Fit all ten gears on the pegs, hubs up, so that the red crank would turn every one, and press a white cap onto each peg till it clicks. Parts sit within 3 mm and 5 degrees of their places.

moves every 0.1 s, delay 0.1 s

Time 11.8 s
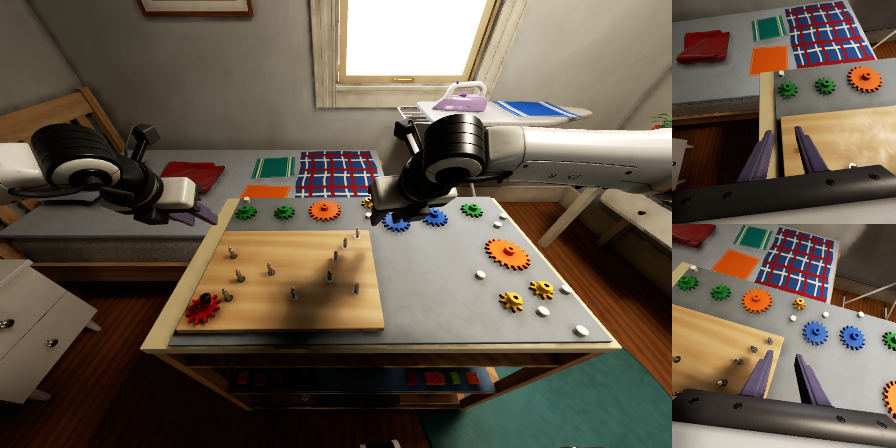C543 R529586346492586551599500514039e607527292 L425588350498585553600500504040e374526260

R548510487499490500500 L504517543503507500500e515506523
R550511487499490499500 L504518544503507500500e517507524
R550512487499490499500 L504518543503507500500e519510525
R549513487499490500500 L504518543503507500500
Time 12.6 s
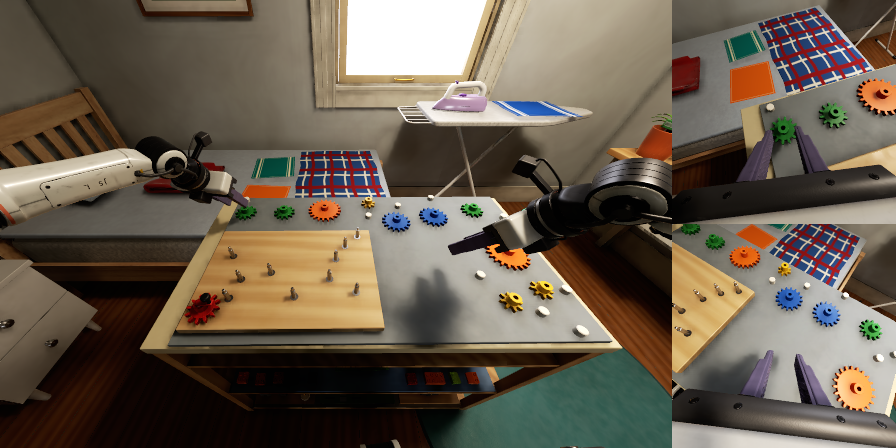C543 R574596333478587545590500544039e636536247 L429604388511582556598500481040e391536281

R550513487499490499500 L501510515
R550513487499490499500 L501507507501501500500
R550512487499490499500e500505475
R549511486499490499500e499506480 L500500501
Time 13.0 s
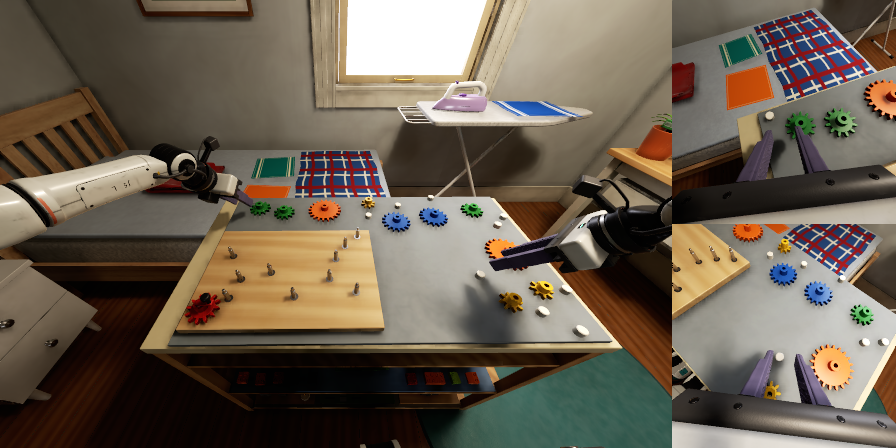C543 R596602327472587540582500557039e637537230 L430608394513581557597500478040e397540285

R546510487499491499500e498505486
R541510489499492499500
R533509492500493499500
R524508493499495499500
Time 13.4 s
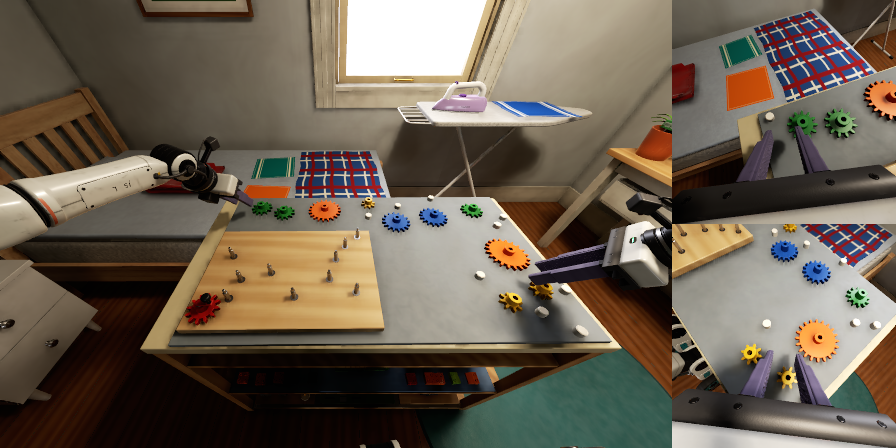C543 R616607321467588535574501568039e637540223 L430608394513581557598500478040e397540285

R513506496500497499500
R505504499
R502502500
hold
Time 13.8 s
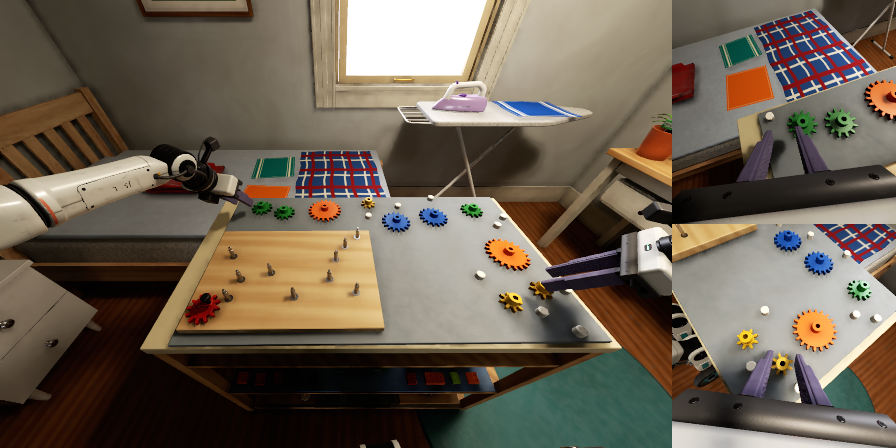C543 R621609320466588534571500570039e637540223 L430608394513581557598500478040e397540285

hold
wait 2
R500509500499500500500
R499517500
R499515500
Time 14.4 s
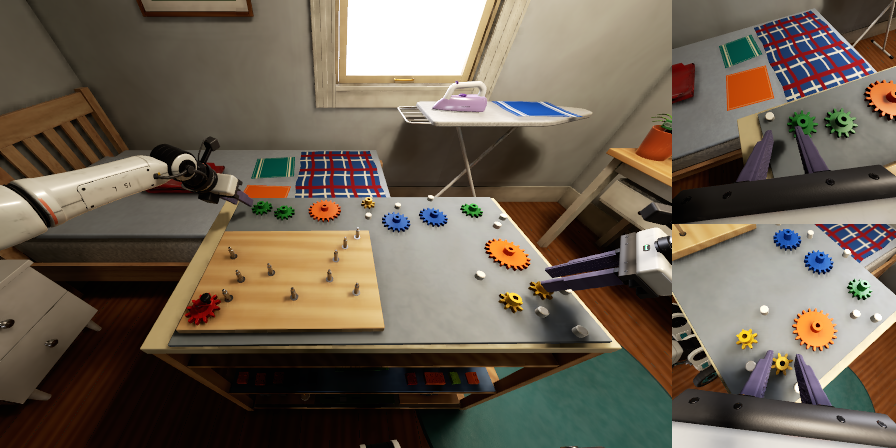C543 R621610320467588533571500570039e637539223 L430608394513581557598500478040e397540285

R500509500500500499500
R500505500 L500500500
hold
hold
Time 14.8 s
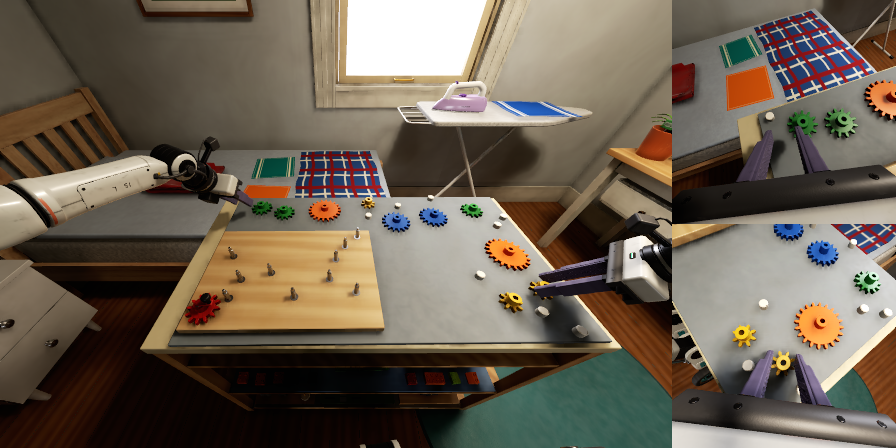C543 R621615320467589533571500570039e637539224 L430608394513581557598500478040e397540285

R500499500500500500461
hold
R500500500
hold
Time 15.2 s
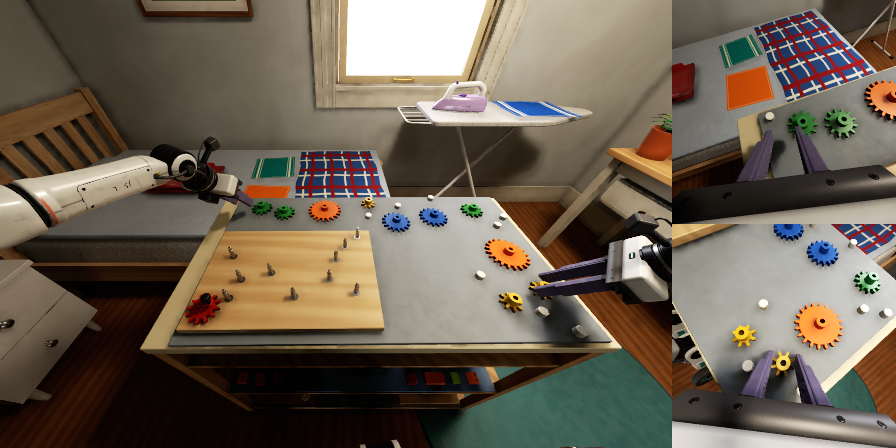C543 R620615320467589533571500570036e637539224 L430608394513581557598500478040e397540285

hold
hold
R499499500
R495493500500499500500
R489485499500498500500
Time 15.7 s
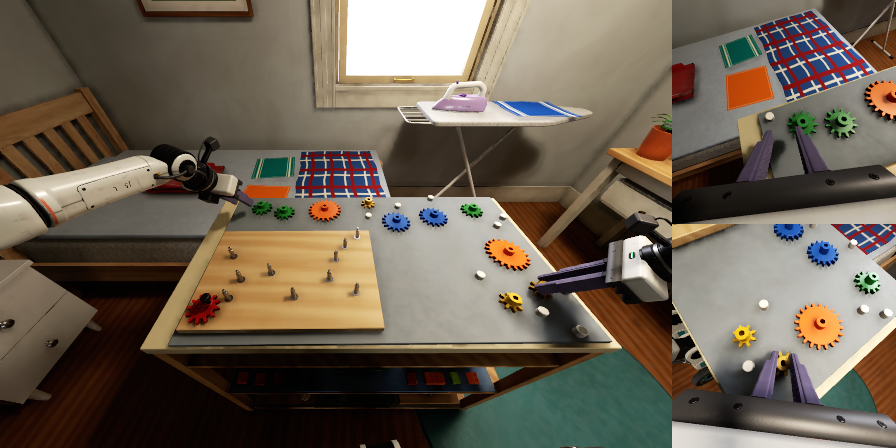C543 R620615320467589533571500571022e637539224 L430608394513581557598500478040e397540285

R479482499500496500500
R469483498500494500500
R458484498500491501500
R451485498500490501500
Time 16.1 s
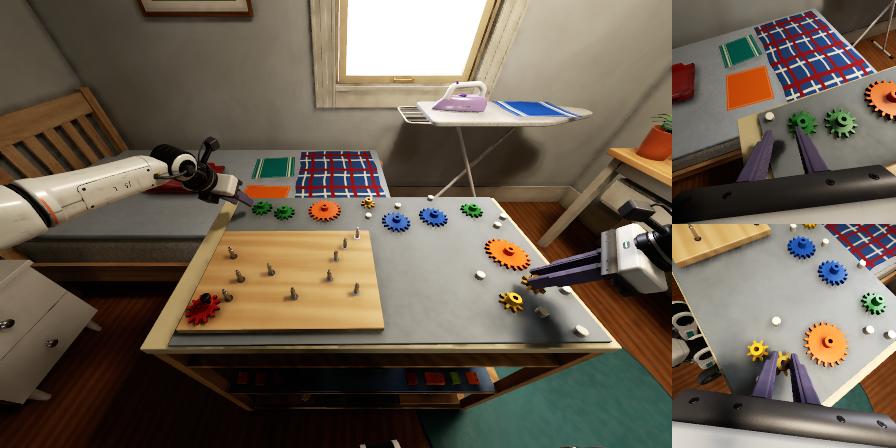C543 R609607319465589530566500575022e637539224 L430608394513581557598500478040e397540285

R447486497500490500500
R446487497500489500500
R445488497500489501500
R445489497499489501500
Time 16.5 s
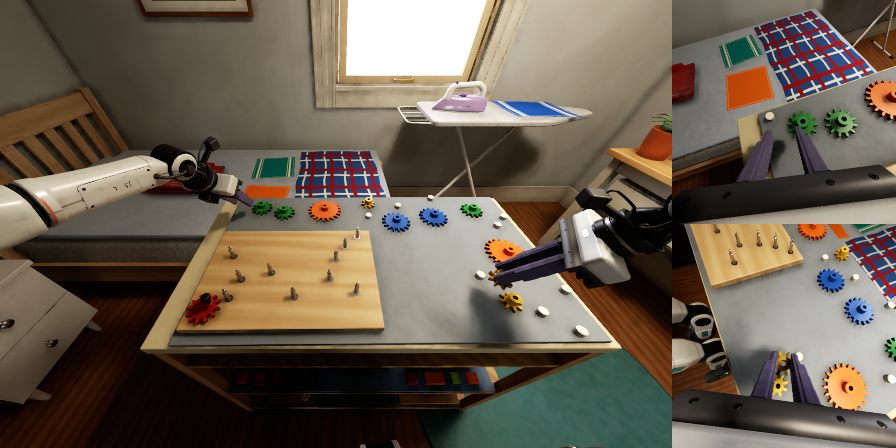C543 R586601319461589524553500585022e637538230 L430608394513581557598500478040e397540286

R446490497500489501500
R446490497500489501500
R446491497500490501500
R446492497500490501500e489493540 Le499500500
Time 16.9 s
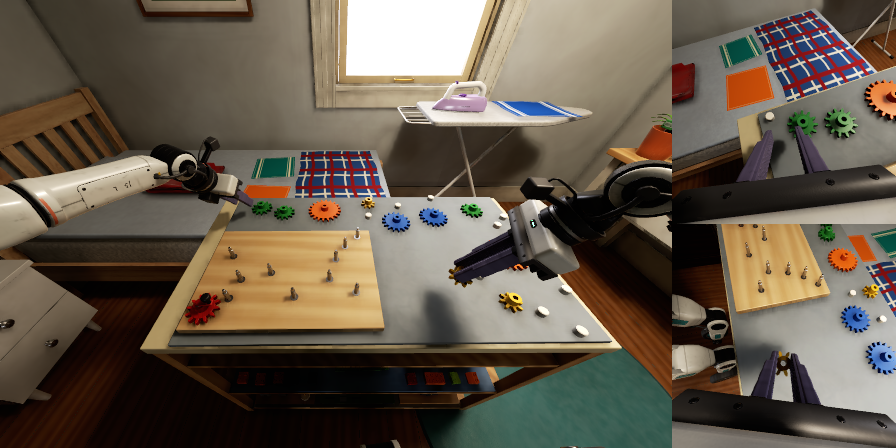C543 R562597318457589517538500593022e636537244 L430608394513581557598500478040e397540286

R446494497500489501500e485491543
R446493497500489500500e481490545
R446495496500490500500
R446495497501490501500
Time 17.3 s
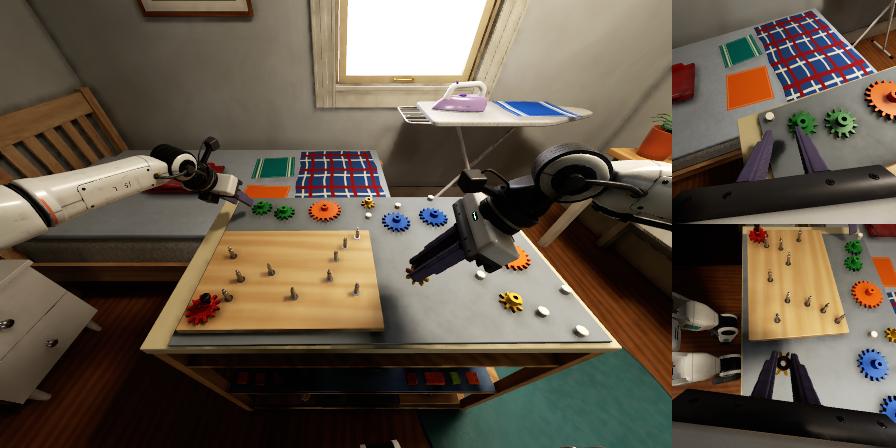C543 R538594317455589510522501597022e630533263 L430608394513581557598500478040e397540285

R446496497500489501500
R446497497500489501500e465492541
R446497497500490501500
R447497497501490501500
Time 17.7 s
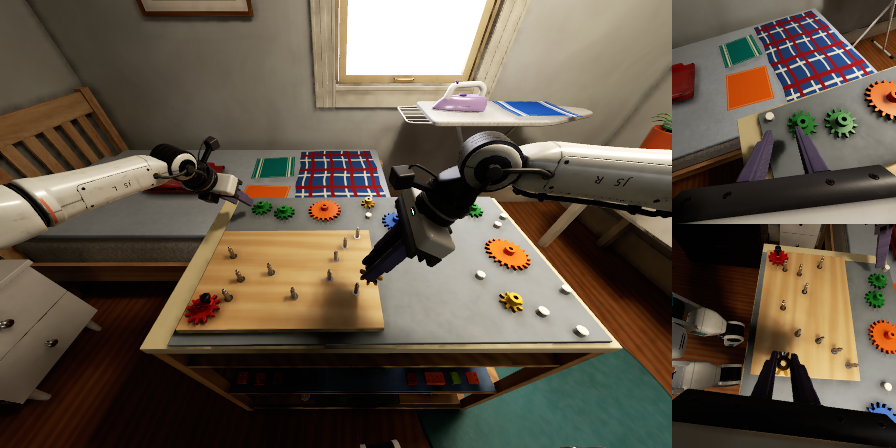C543 R514592316454589502506501600022e616530283 L430608394513581557598500478040e397540285

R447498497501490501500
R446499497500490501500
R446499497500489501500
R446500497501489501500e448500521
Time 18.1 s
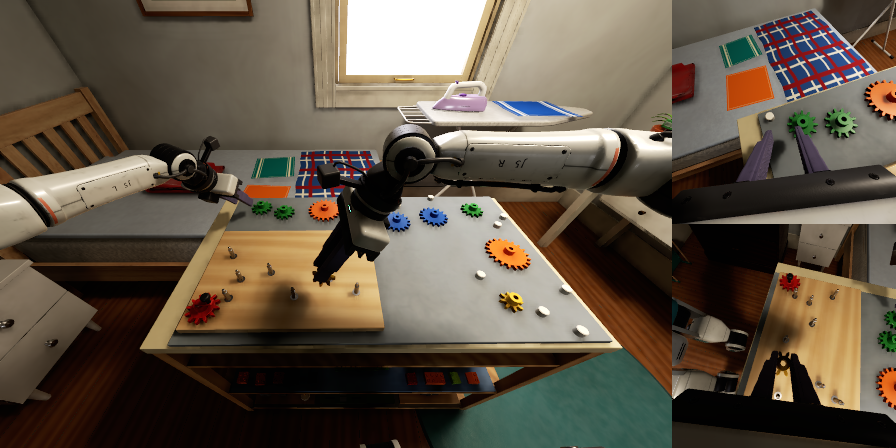C543 R490592315454589494490501600022e596529298 L430608394513581557598500478040e397540285

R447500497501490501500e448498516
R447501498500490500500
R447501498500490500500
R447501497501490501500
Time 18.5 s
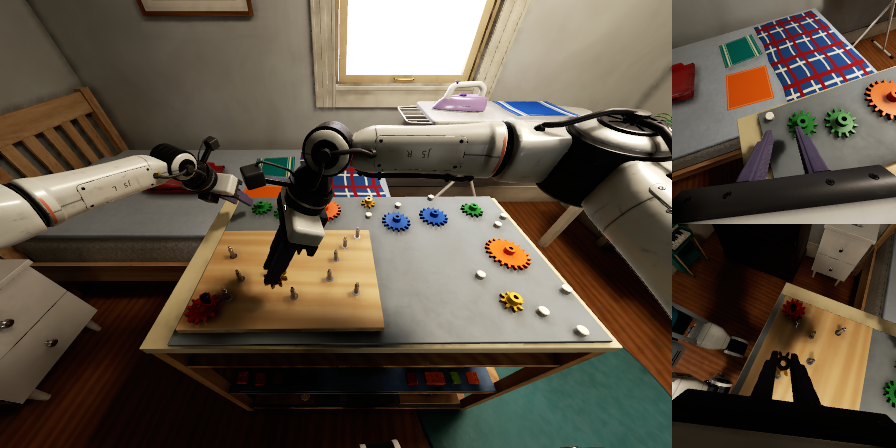C543 R466592314456589486474502597022e573529307 L430608394513581557598500478040e397540285

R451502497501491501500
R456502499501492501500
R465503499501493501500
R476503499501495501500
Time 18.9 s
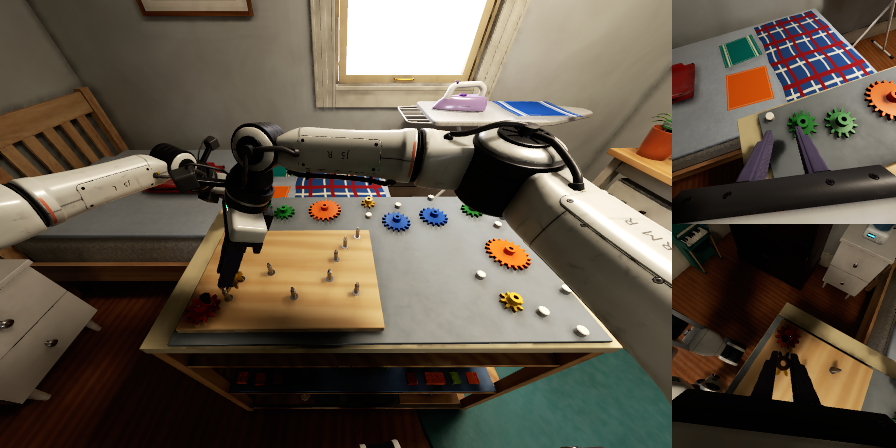C543 R445593313458588481461501592022e549532307 L430608394513581557598500478040e397540285

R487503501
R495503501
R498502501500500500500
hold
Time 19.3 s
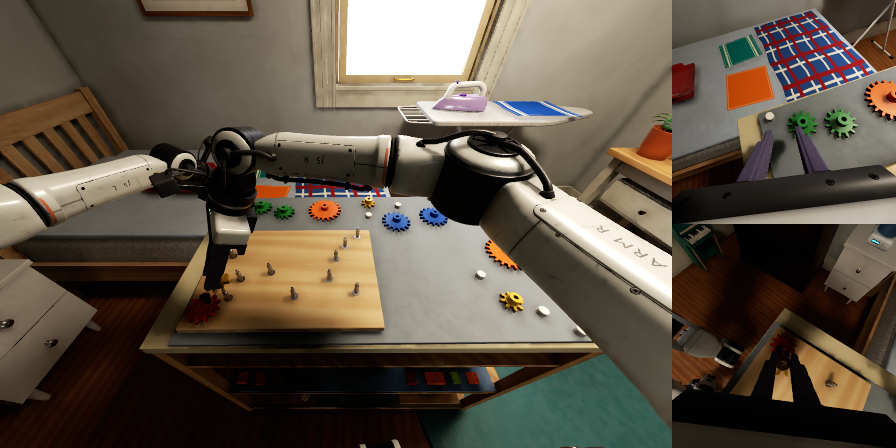C543 R440594313458588480458500591022e541534306 L430608394513581557598500478040e397540285

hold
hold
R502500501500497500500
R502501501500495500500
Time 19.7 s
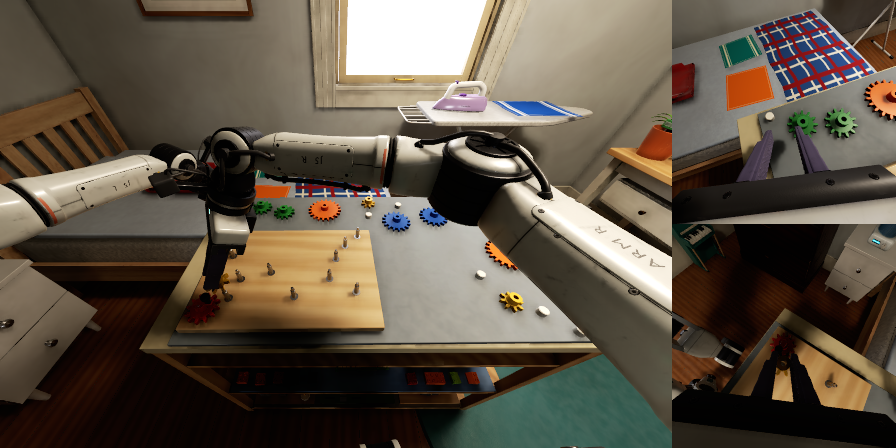C543 R440594313458588480458501591022e540534306 L430608394513581557598500478040e397540285

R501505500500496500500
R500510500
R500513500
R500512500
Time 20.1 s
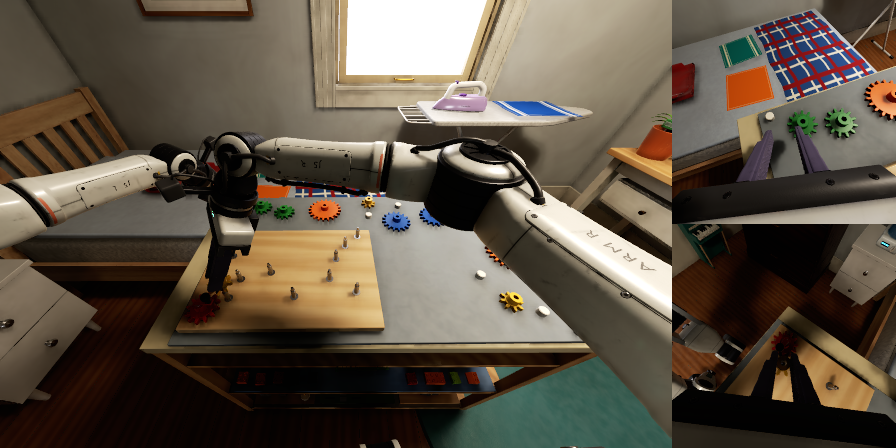C543 R440597313459588477453501588022e540536305 L430608394513581557598500478040e397540285

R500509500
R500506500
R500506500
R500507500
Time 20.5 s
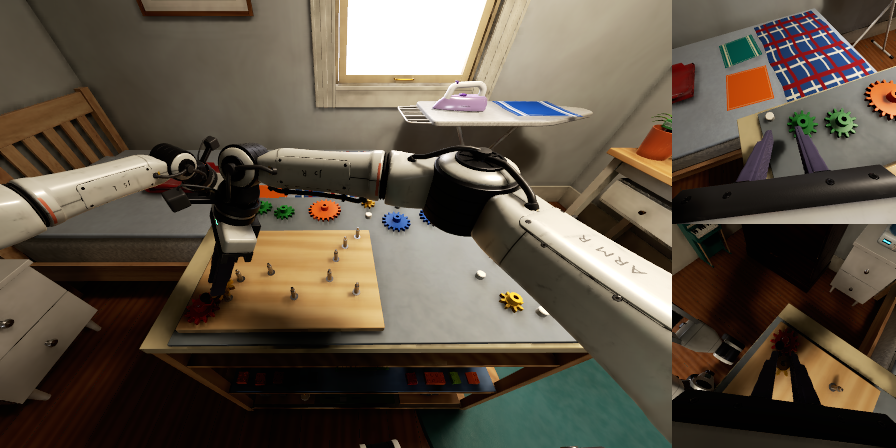C543 R440601313459588478453500588022e540538305 L430608394513581557598500478040e397540285

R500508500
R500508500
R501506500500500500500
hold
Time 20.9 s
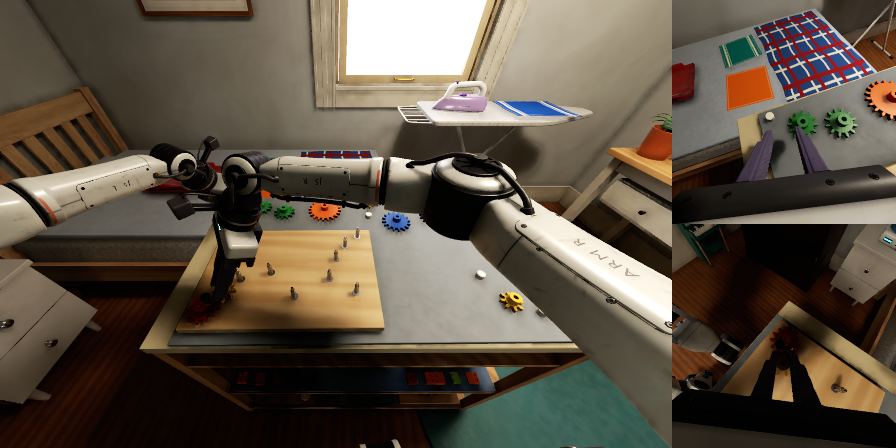C543 R440604313458588478453500588022e540540305 L430608394513581557598500478040e397540285

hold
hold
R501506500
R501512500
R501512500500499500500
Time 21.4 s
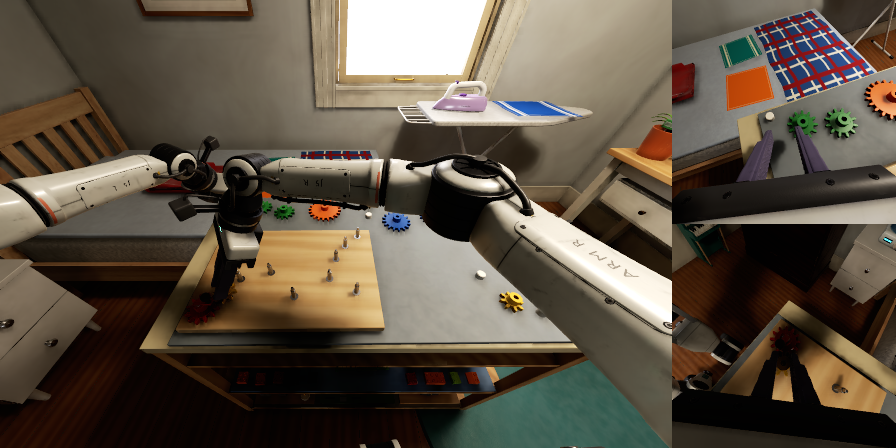C543 R440605313458588478453500588022e540541305 L430608394513581557598500478040e397540285

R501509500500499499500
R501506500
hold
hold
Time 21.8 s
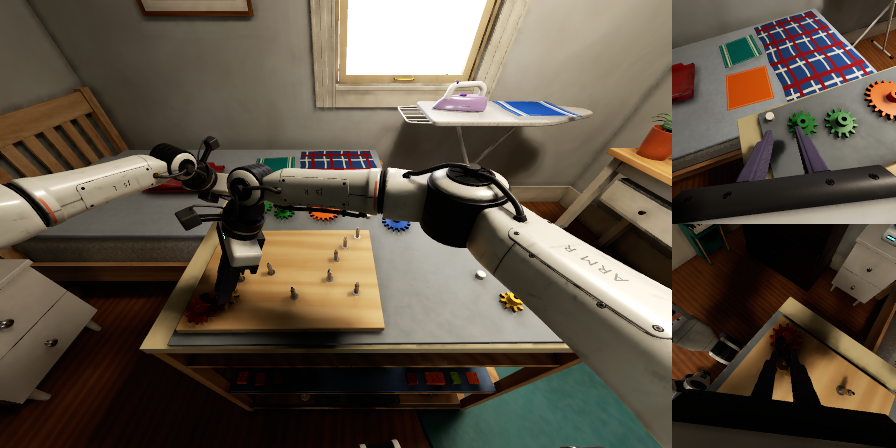C543 R440609313458588478452500588022e539543305 L430608394513581557598500478040e397540285

hold
L507500504500498500500
L516500509500497499500
L524500513500495500500
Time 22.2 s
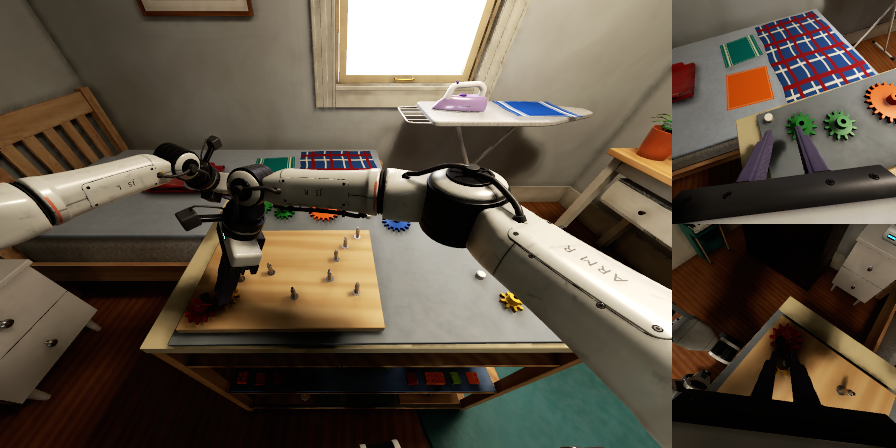C543 R440609313459588478452500588022e539543305 L432608395512581558598500480040e399540286

L527500514500494500500
L520499510500496500500
L509500505500498500500
hold
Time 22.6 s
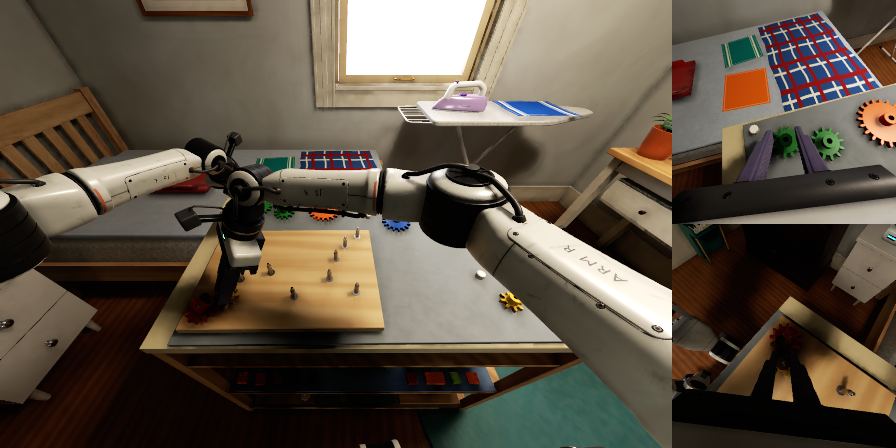C543 R440609313458588478452500588022e539543305 L441608400509581558599499486040e408540291

hold
hold
L500509500
L500517499500500501500
L501516499
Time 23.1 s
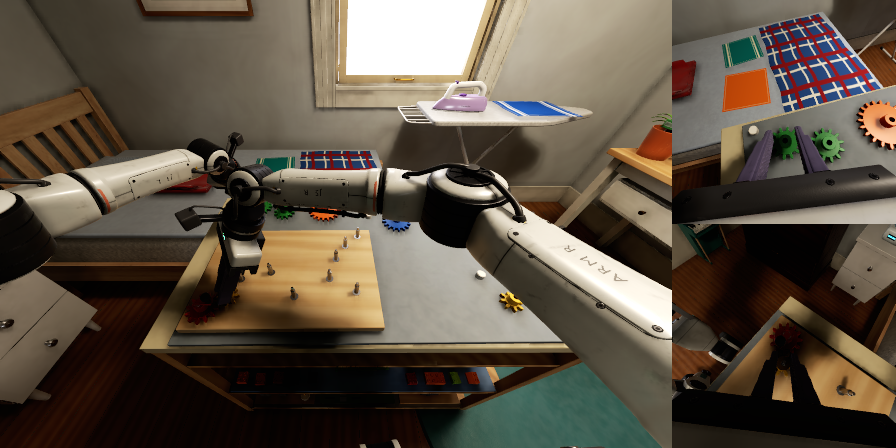C543 R440609313459588478452500588022e539543305 L441609400508581558599499486040e410541292

L501510500
hold
hold
R501500500500500500511 L499500500501500500460
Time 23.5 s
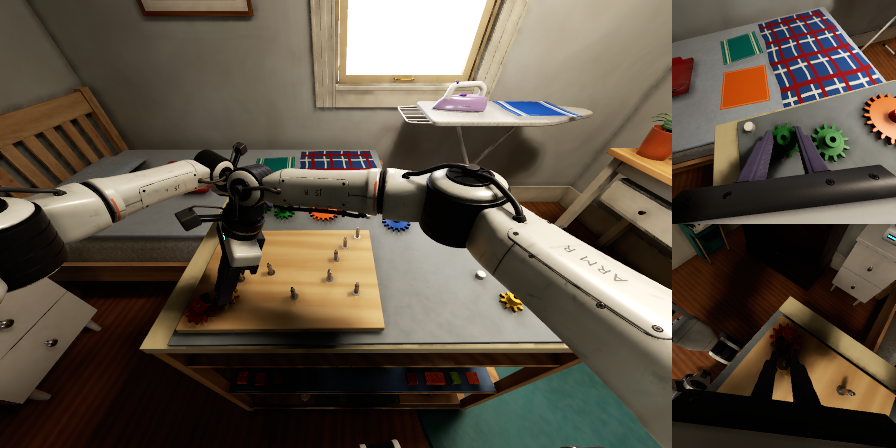C543 R440609313459588478452500588022e539543305 L442614400508581558599500486040e411544292

hold
hold
hold
hold
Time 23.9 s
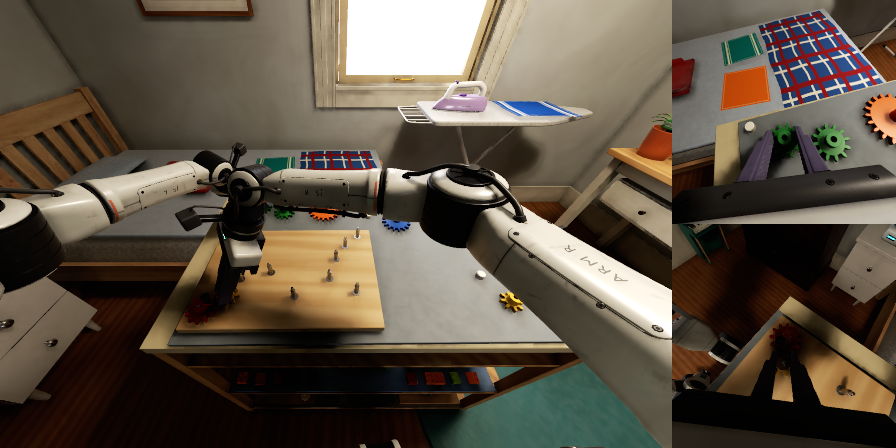C543 R440609313458588478452500588022e539543305 L441614400508581559599500486039e410544292

hold
R500498500 L501499500
R504489502500501500500 L504492498
R509479506500503500500 L508484495500502500500
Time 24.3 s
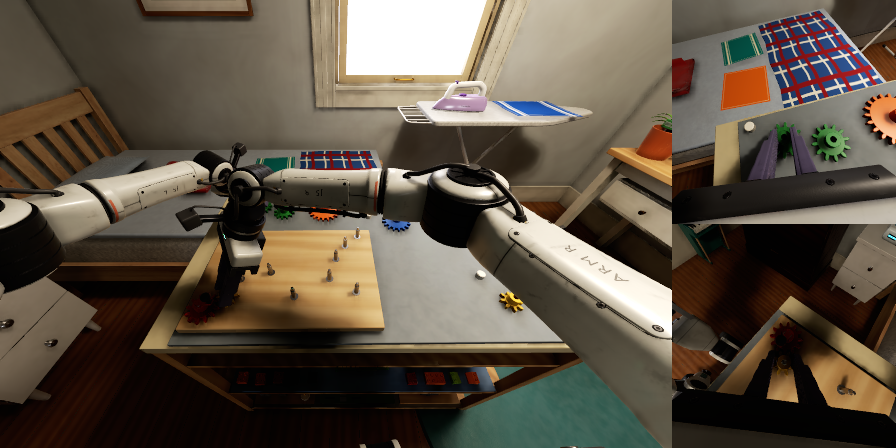C543 R440609313459588478452500588033e540543305 L441614400508581559599500486022e410544292

R518474510500506500500 L515479490499504500500
R527474515500509500500 L523478485499506500500e492483497
R536477520500511500500 L530479480500508500500
R542481524499513500507 L535482476500510500500
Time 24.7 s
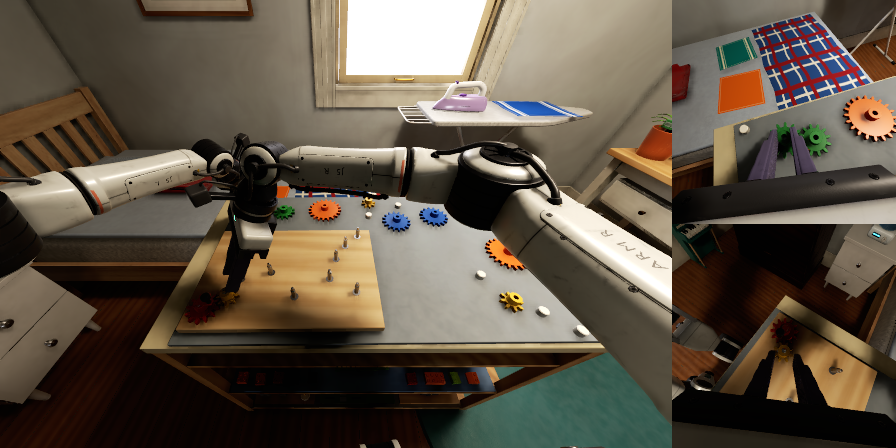C543 R448599317457588482460499592033e549536307 L448606396511581558598501481022e407538291

R546485526499514500500 L537486475499511500500
R547488526499514500500e546487497 L539488475499511500500
R547491526500515499500e544489494 L540491474500511500500
R547493526500515499500e542495492 L539493474500511499500
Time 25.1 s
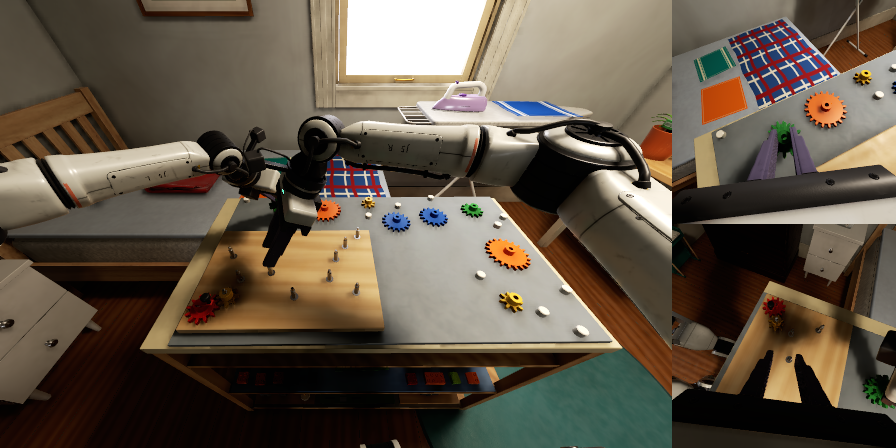C543 R468592328453588491481500598040e570531307 L464599385519581556594501466022e404533289

R547496526500514500500e540496490 L538495474499511499500
R547499526499514500500 L539496474499511500500
R547502526499515499500 L539498474500511500500
R547503526500515499500 L539499474500511500500
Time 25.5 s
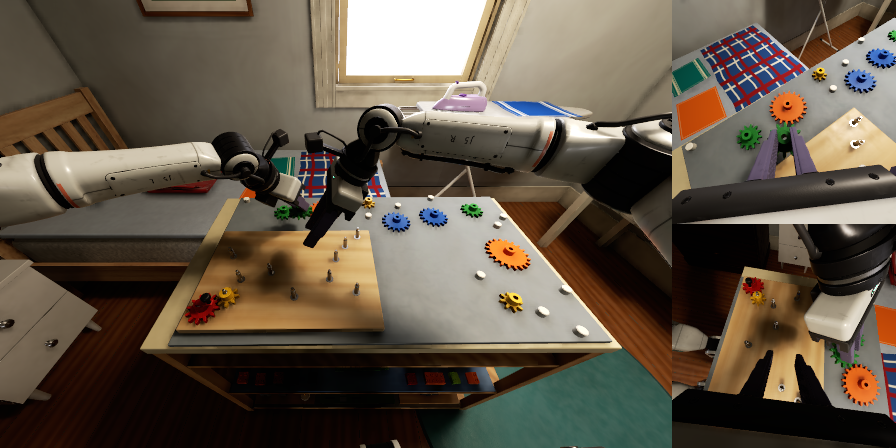C543 R489590339452588502503500600040e588529303 L481597373528581551587501451022e405531290

R547504527500515500500 L539501474500511500500e509497504
R547506527500515500500 L538502474499511500500e513497506
R548508526500515499500 L536502476499510500500e512498505
R548509526500514499500 L532502478500509499500
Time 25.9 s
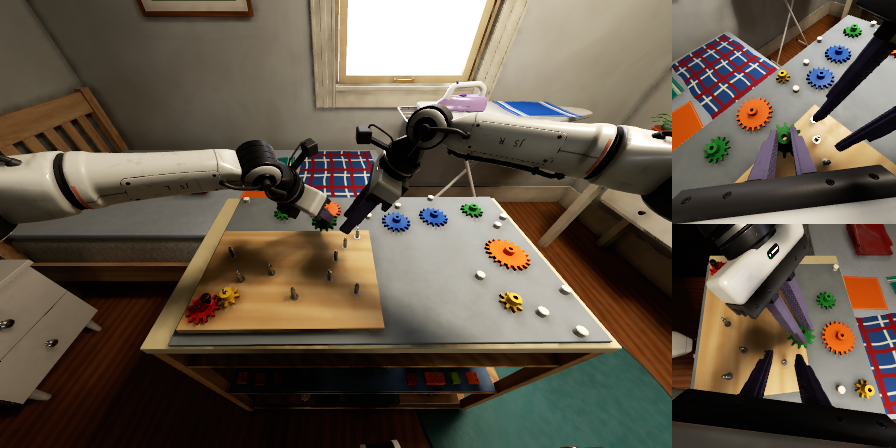C543 R510592351454588512526500596040e601530296 L497597361536581546578501437022e409530292

R548510526500514500500 L525503483500507499500
R547511527500515500500 L519503488500506500500
R547512527500515499500e513503490 L511502493
R548511526500515499500e511502491 L504501497
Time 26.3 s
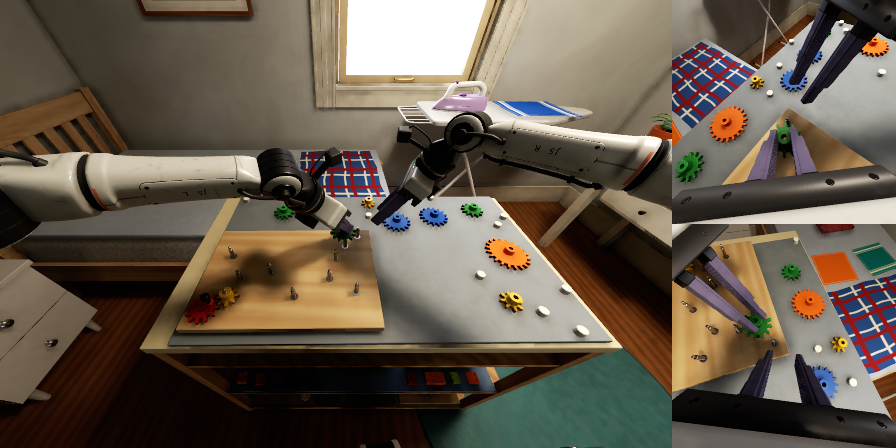C543 R532596362458588522547501588040e609533290 L509598353541581542570501429022e414530293

R548511526500515500500e510501491 L501501499
R548512526500515500500e508505493
R547511526501515500500e506506495
R547512525501515499500e504505496
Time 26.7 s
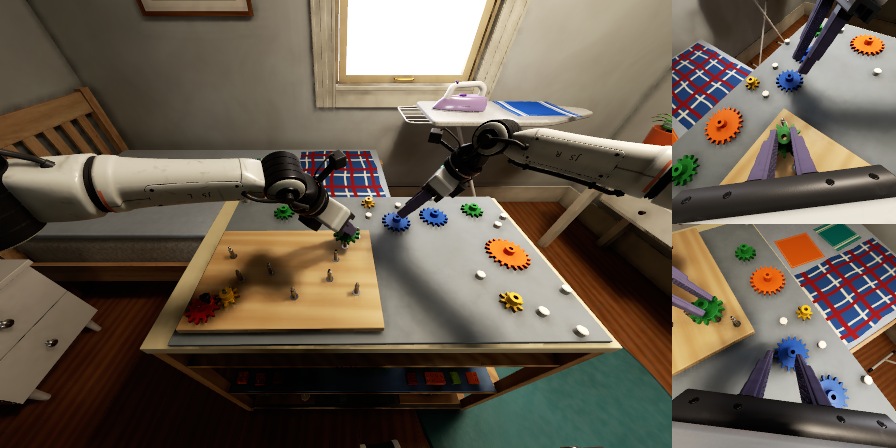C543 R550600372463588529564501577040e613534287 L510599352542581541570501428022e414530294

R545510525500514499500e500505500
R540509522500513500500e498505502
R531508517501510500500e499503501
R522507512501507499500
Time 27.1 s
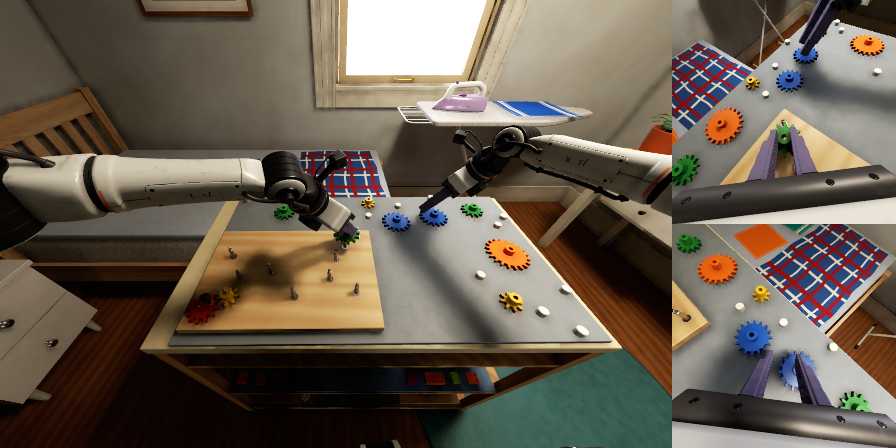C543 R573606383471588537580501560040e614537286 L510599352542581541570501428022e414531294

R513506507500504499500
R505505503
R502502501
hold
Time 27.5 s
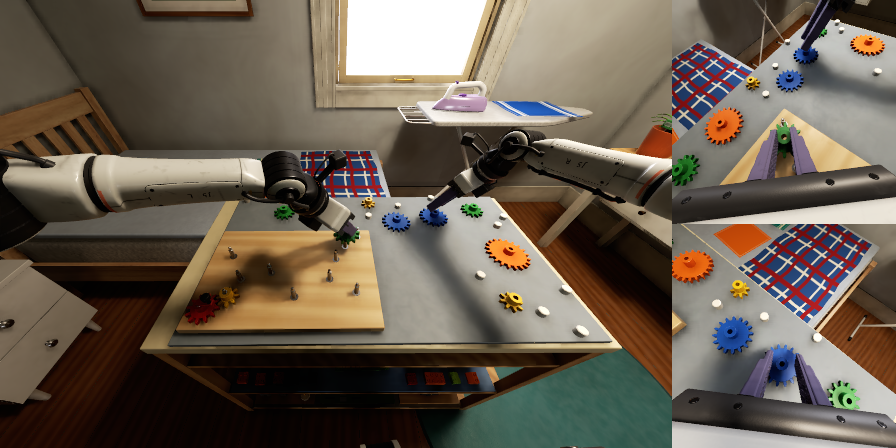C543 R580609386474588539584500554040e613538287 L510599352542581541570501428022e414531294

hold
hold
R499509500500501500500 L499500499499503499500
R498517499 L498501498499504499500
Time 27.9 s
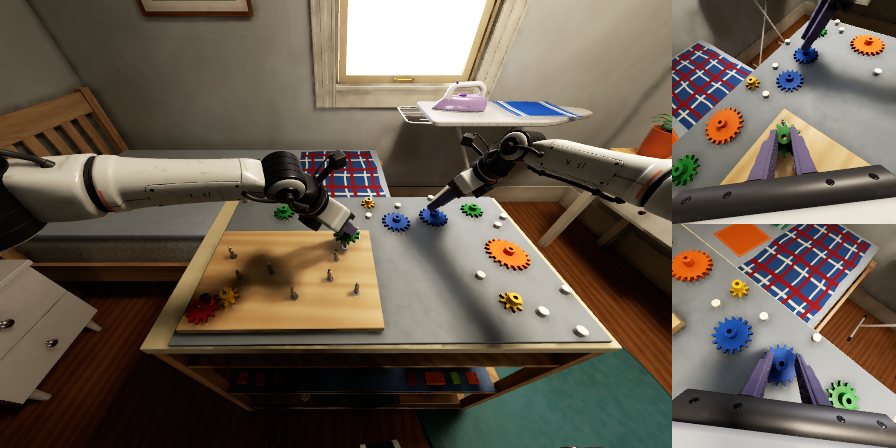C543 R580609387475588540584500554040e613538287 L510599352542581541569501428022e414531294

R498516499 L498503499500503500500
R500510500 L499506499
L500508500
R500501500 L500508500
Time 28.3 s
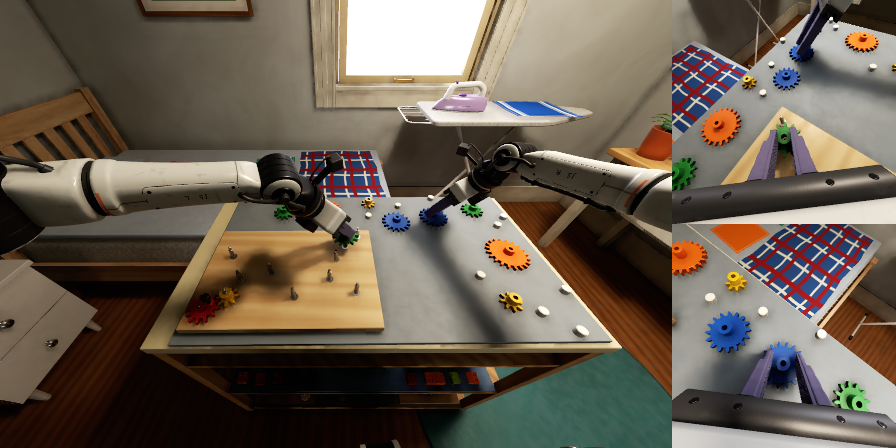C543 R579615386475588540585500553040e612540288 L509600352544581539566500425022e413532293

L500508500
L500508500
L500505500
L500502500
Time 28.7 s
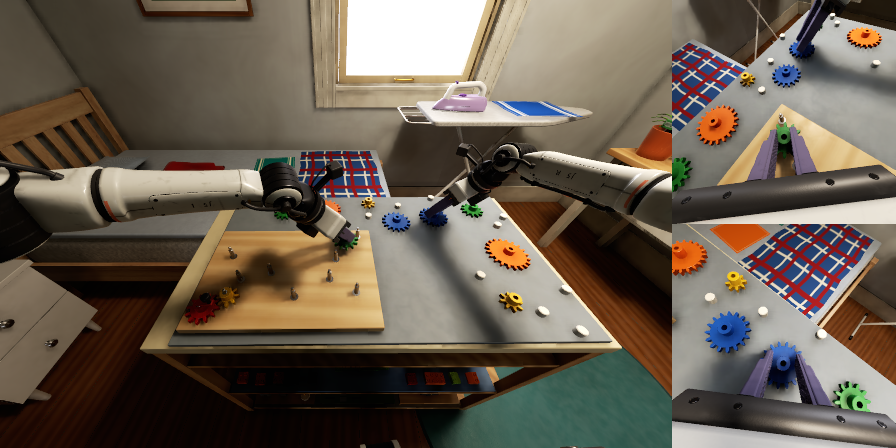C543 R579615386475588540585500553040e612540288 L509604352544581539566500425022e413534293

hold
hold
R500500500500500500460 L500503500500504500500
L500506500500507500500
L500508500
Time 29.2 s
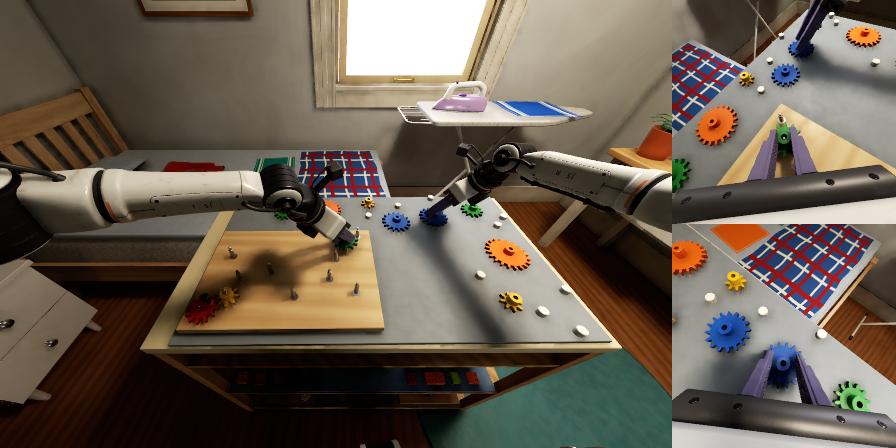C543 R579615386475588540585500553040e612540288 L509605352545581538565500424022e413535293

L500509500
L500508500
L500506500500500500511
hold
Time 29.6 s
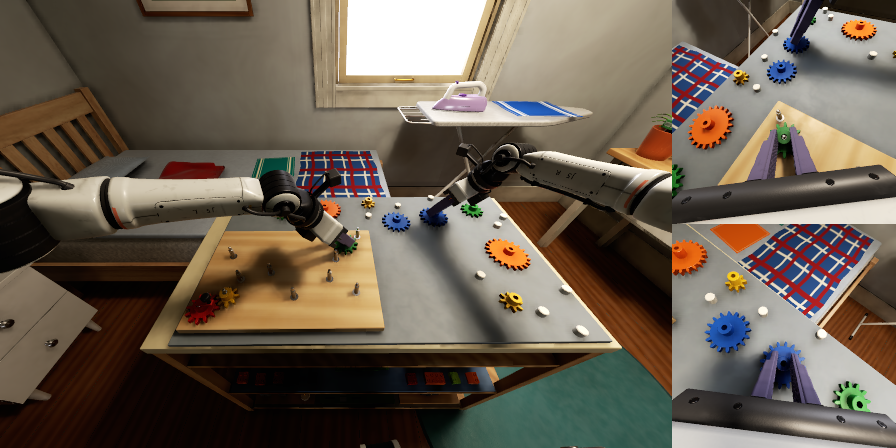C543 R579615386475588540585500553022e612540288 L509608352546581536562500421022e413537293

L500501500
hold
hold
hold
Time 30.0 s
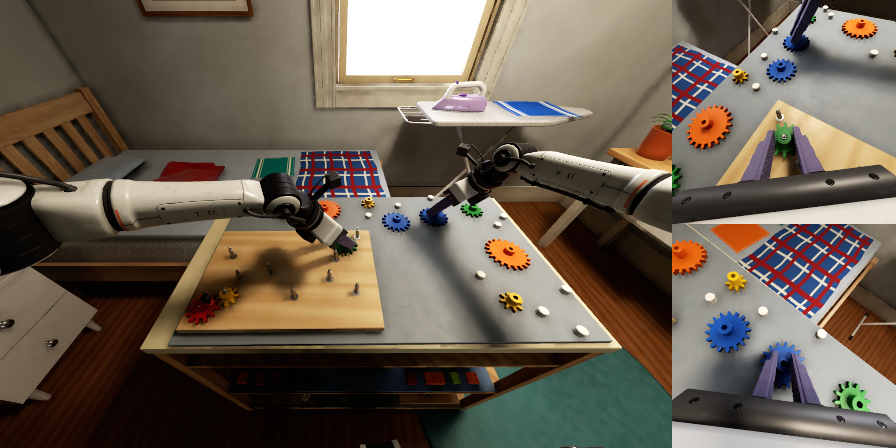C543 R579615386475588540585500553022e612540288 L509609352546581536562500421033e413538293

R499499499 L500498500
R495491496500499500500 L498487501
R489482492500498500500 L495476504500499500500
R478479484500496500500 L486473511499496500500
R468481477500494500500 L478477519499493501500
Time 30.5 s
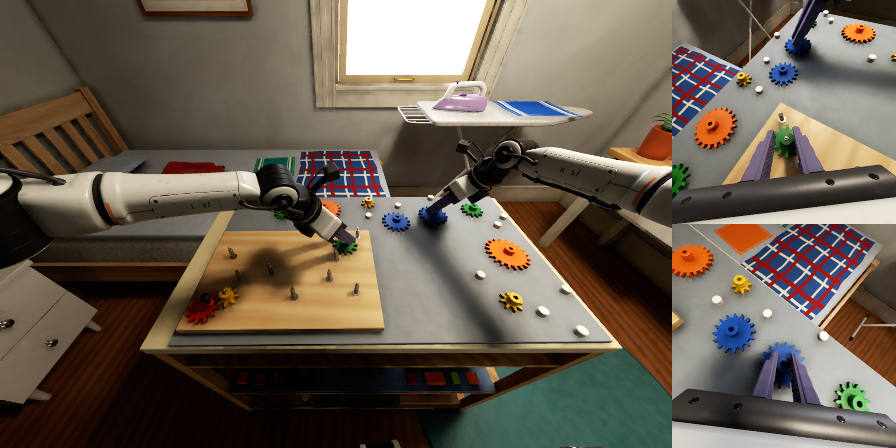C543 R577611385474588539584500554022e613539287 L508604352546581536562500422033e412535293

R461484472500493500500 L469485527499489501500
R458485469500492500500 L462492533499487501507e493493496
R457488468499491500500 L459499535499487501500e496497498
R457489468499491501500 L459503535499487501500e499501500
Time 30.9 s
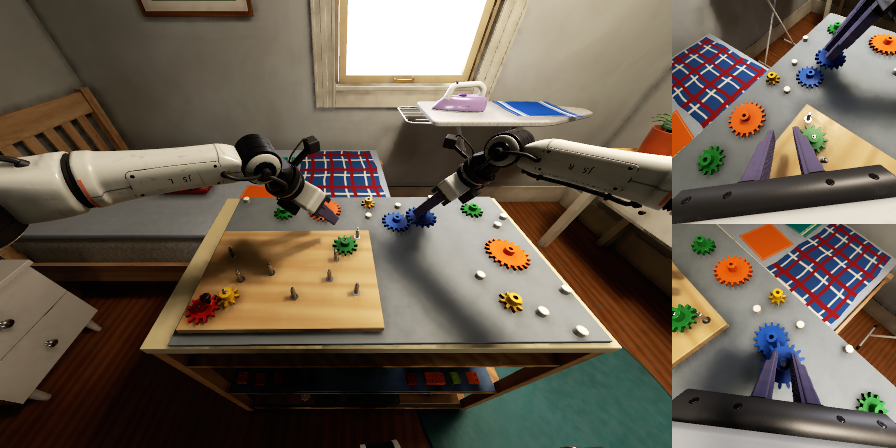C543 R561603373471588537578499563022e617534283 L495597364539582541573499432033e409531292

R456491468499492501500 L458508536499486502500
R457492468499492500500e495491504 L458511535499486502500
R457494468500491500500 L459514534499486501500
R457495468500491501500 L461515533499487501500
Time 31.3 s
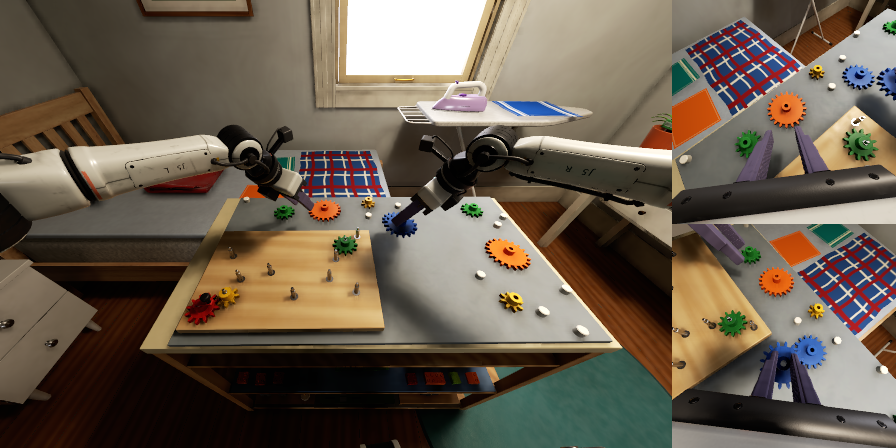C543 R544600361467588533571500571022e616531284 L480599378530584546584500446040e410533292

R457497468499492501500 L467514528499489501500
R457498469499492500500 L475514521500492501500
R456498469500491500500 L485512513500495501500
R457499468500491500500e480493515 L494509506
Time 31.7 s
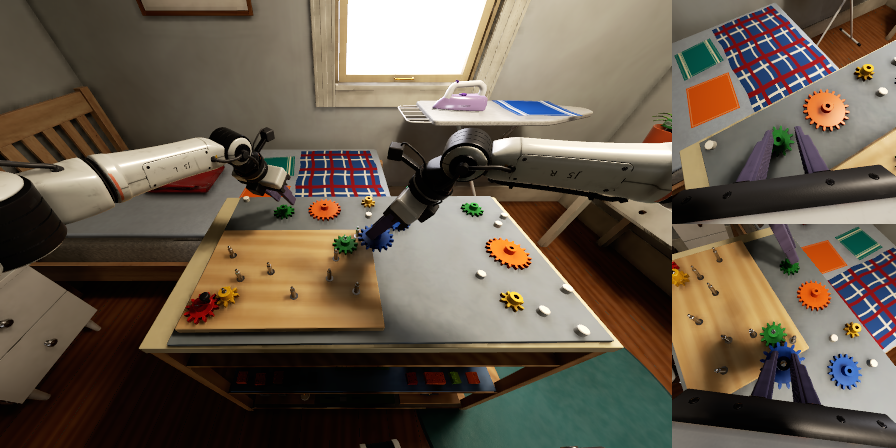C543 R522597346463588528560500580022e611529288 L463605392520585549593499463040e414537294

R458500468500492501500 L499505502501499500500
R459501470500492501500
R466502475500493500500
R474502481500495500500
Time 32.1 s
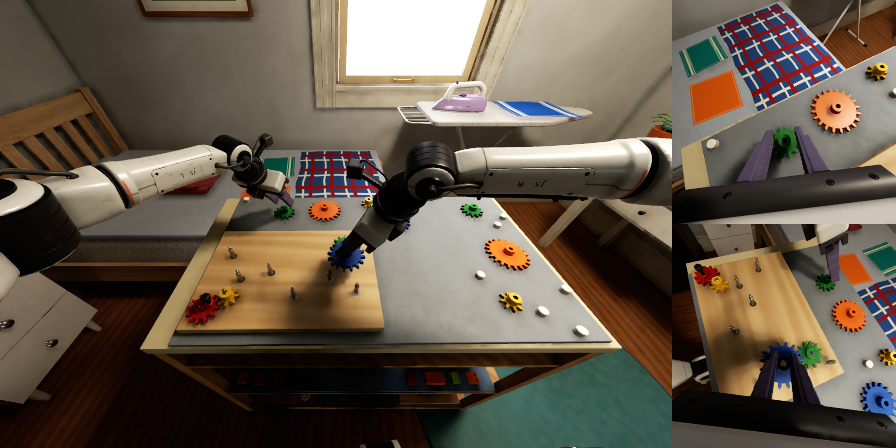C543 R503598333459588524549499587022e602528295 L462609394519585549594499465040e416539294

R485502488
R494502494499499501500
R499501499
hold
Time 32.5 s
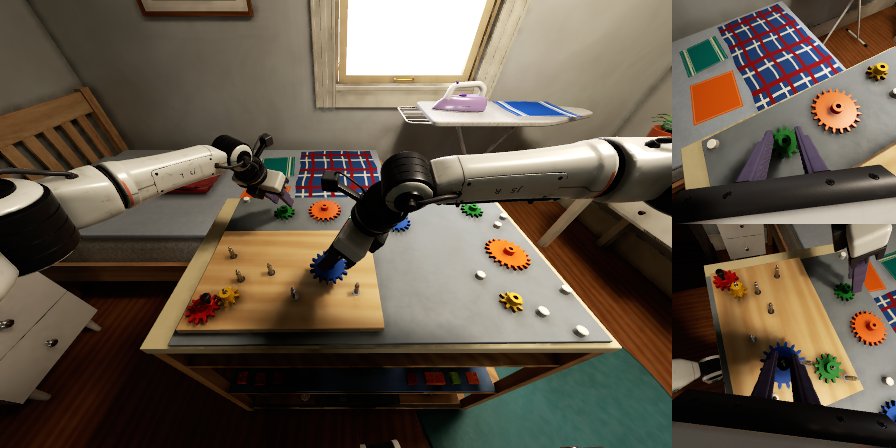C543 R495599327458588521545500589022e597528298 L462609394519585550594500465040e416539294

hold
hold
R501503499501502500500 L499508500
R501507499501504499500 L498516500
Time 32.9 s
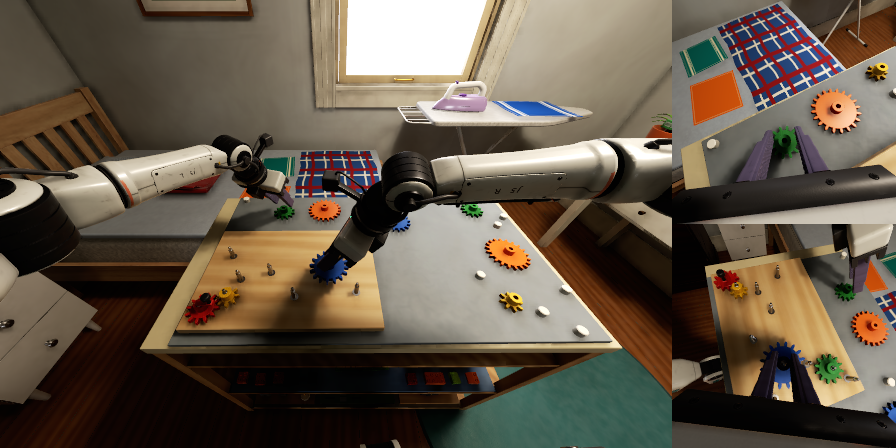C543 R495599327458588521545500589022e597528298 L462609394519585550594500465040e416539294

R500508500 L499515500
R500507500 L500509501500499500500
R500508500
R500508500
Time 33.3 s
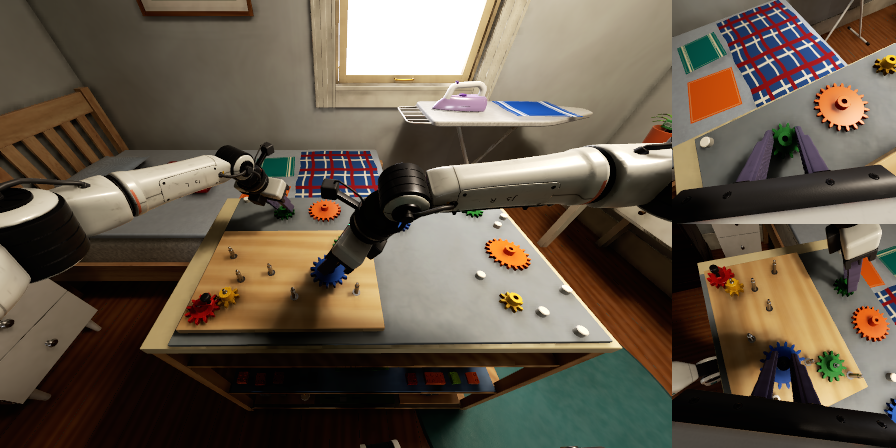C543 R496602327459588523548499588022e596529299 L461615394518585549594500466040e416542294

R500506500
hold
hold
hold
R500506500500501500500 L500500500500500500460
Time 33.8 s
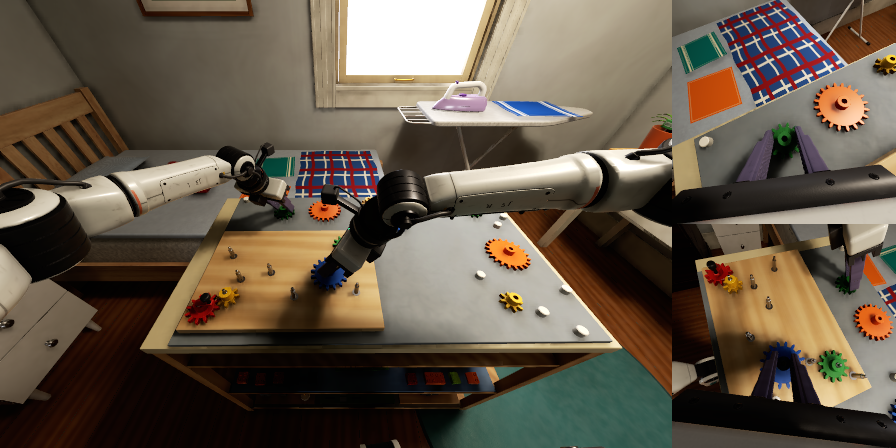C543 R495604327459588523548499588022e596531299 L461615394518585550594500466040e417542294

R500512500
R500512500500501500500e499503501
R500508500500501500511
R500504500 L500500499
